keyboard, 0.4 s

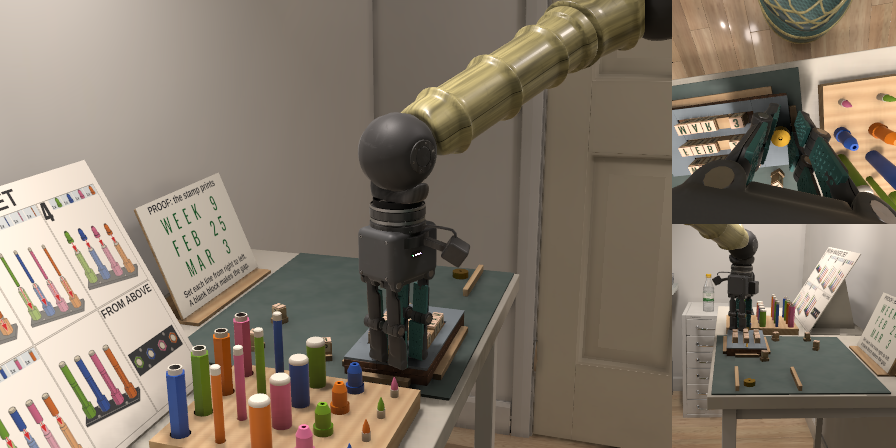R 63 408 907, 0 100 -1, -72 0 -70, 23. Camera 1236, -1 27 96, 100 3 0

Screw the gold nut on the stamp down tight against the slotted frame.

> a11 s3 e44 x10
